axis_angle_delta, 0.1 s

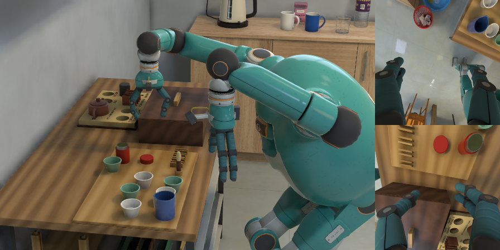R 501 -138 134, 1 0 -100, 99 -11 1, 69, tips 0 -44 145, 12 42 147, -12 42 146. L 424 454 244, 0 0 -100, 0 -100 0, 126, tips 0 75 145, 12 -74 147, -12 -74 147. Base. Camera 763 1675 876, -19 -90 -39, -98 21 0

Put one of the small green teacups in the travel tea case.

right position: -0.4 6.5 0.0; rotation: 0.42 -0.16 0.89 1.1; gripper: 6.9; thumb: 0.0 0.0 0.0; index: 0.0 0.0 0.0; middle: 0.0 0.0 0.0
left position: 0.0 0.0 0.0; rotation: -0.97 -0.20 0.16 0.1
base: 0.0 0.0 0.0
